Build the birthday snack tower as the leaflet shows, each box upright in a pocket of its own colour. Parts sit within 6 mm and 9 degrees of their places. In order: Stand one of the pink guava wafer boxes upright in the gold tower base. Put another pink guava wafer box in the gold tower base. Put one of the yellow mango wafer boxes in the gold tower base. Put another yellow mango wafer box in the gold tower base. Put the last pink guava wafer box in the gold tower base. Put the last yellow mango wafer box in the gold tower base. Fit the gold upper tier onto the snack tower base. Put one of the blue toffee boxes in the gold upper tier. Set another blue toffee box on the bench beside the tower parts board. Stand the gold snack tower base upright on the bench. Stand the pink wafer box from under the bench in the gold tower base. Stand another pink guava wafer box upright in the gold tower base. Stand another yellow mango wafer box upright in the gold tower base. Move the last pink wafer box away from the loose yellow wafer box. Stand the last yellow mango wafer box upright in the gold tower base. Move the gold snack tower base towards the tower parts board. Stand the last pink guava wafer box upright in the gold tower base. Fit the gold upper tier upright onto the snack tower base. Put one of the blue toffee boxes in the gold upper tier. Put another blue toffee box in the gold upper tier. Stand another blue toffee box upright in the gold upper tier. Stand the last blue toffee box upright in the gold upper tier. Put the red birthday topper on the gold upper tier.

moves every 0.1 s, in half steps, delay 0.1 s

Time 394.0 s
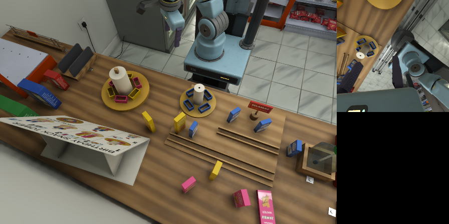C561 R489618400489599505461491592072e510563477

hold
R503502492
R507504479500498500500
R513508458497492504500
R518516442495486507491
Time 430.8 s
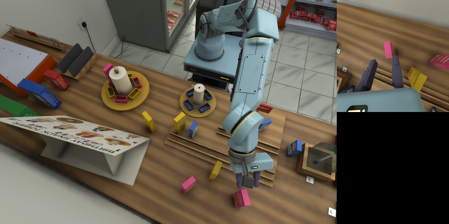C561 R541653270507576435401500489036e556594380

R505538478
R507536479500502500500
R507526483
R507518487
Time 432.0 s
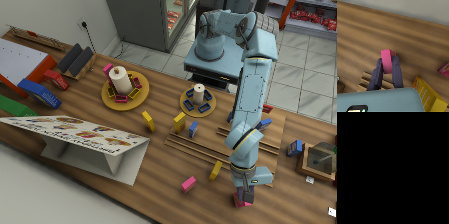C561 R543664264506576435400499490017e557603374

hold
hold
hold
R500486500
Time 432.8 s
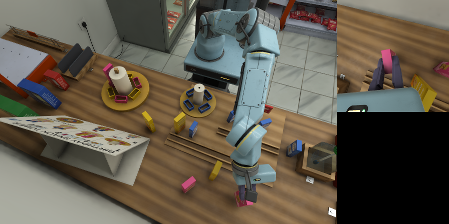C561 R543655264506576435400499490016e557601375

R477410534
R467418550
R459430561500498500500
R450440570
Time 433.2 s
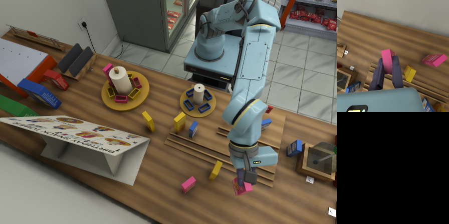C561 R537637273506576435401499490016e555591383

R445452574
R444462577502496504500
R439470579503490505500
R437480580504486507500
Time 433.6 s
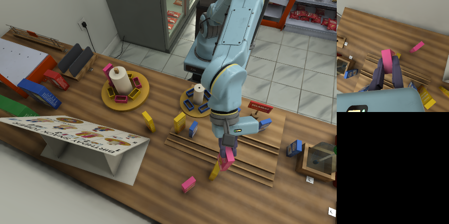C561 R525627289507576435401498487016e550577397

R435486581504484509500
R437492580504482509500
R435498581504482507500
R435504581502484508500
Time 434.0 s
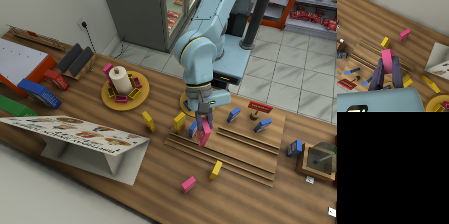C561 R511624307510578438404492475016e541568409

R435508581503484510500
R434510582503482510500
R434514582502482508500
R437516580501488506500
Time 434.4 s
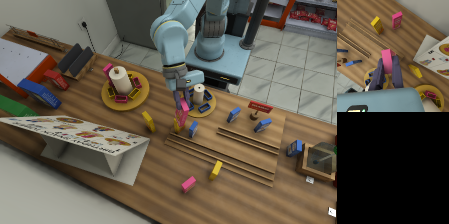C561 R497626325513579440408486462016e534563420

R437518580502494504500
R435520581501496502500
R436522579501500502500
R437524580
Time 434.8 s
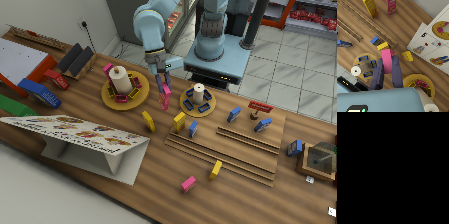C561 R483630342514579441411484458016e529561428

R441524579
R439528579
R440530581
R442530580
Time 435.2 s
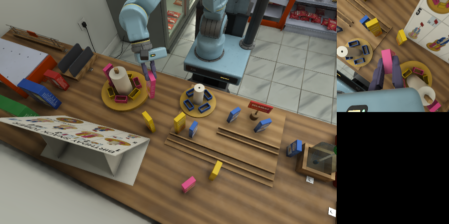C561 R470635360513579441411484458016e525561432

R442530580
R443534582
R445534579500502500500
R452534571
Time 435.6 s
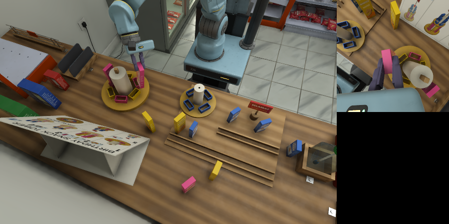C561 R457642378513579441410484458016e519562433

R461532557
R476530537502500499500
R487530520
R495522507
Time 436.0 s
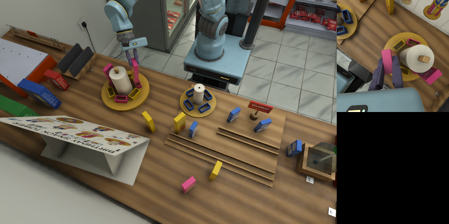C561 R450649389513579441410484459016e511564432

R499512503
hold
hold
hold
R500506500
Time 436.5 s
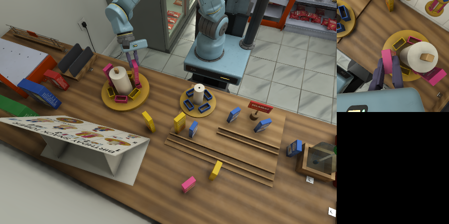C561 R450651389513579441410484459016e510565431

R502512499
R504512500
R504506500
R504502498
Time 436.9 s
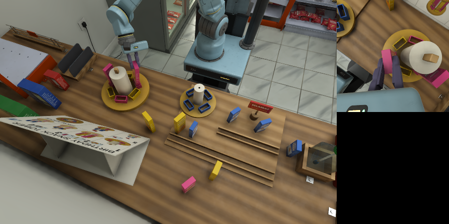C561 R451654389513579441410484459016e509565431

R503504496499500498500
R497506499498500492500
R487510502499500485500
R482516500499500480500
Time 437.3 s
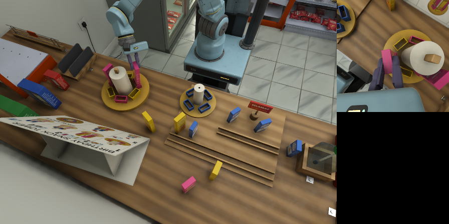C561 R450654389516578440410488459016e508566430

R482520500499500480500
R486518503499500485500
R490514503499500489500
R497510499
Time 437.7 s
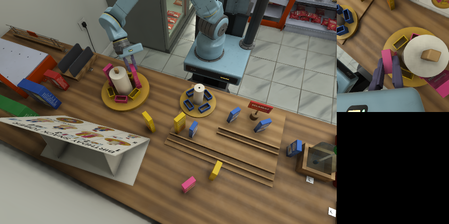C561 R447658389526576440409499459016e499570426

R499506498
hold
hold
R500502500500500500510
R500502500500500500507
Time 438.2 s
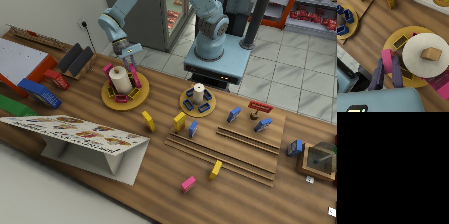C561 R446659389527575440409501459016e498571426

hold
hold
hold
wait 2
R496488504
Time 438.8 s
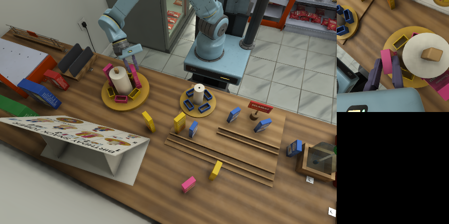C561 R446659389527575440409501459023e498571426

R492476511
R490464516
R493460513
R500466487
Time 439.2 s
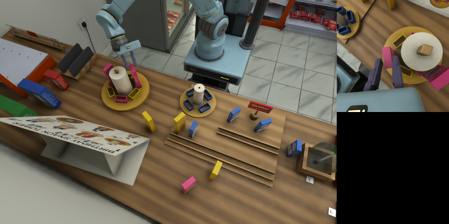C561 R445654391527575440409501459023e499570428

R511478454500496500513
R523488424501490502500
R528492408503484501500
R531494400503482501500
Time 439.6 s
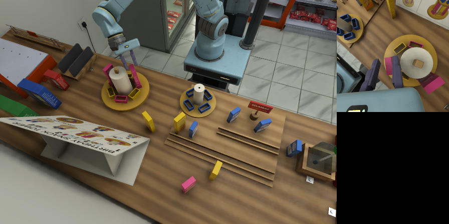C561 R447649383529575441410500456034e502569426

R532498397503482501500
R529502401502482504500
R525506398502482504500
R522510404501486502500
